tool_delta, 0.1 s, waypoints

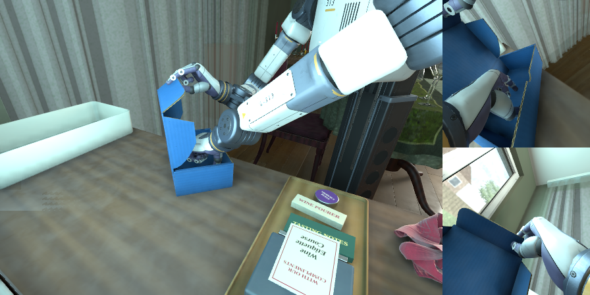R -126 139 602, -87 22 -44, -21 -97 -7, 0, tips 16 48 122, 16 59 125, 6 45 63, -10 43 56, -22 41 51. L -37 347 549, -6 97 23, 74 19 -65, 24, tips 15 -20 124, 15 -74 125, 6 -43 74, -10 -40 66, -21 -39 60. Camera 1099, 1 47 88, 100 -2 0

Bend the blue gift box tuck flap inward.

R495483516474499496500t501516492i504477490m500500500r500500500l501500500 L498503517502500500506t500506501i500500500m500500500r500500499l500500500
